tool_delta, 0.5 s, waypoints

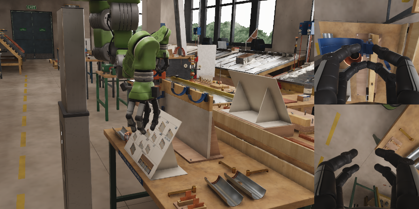R -39 287 926, 0 100 0, 54 0 84, 33, tips 18 -24 146, 18 25 147, -18 24 147, -18 -24 146. L 26 235 2052, -7 98 16, 92 0 39, 20, tips 18 17 145, 18 -19 146, -18 -4 141, -18 5 141. Base. Camera 647, 0 22 97, 100 -2 0

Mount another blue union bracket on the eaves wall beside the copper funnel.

R501500500500500501501t500500500i500501500m500500500r500502500 L499500506500500500485t500463477i500553459m500536472r500463471 B501500500
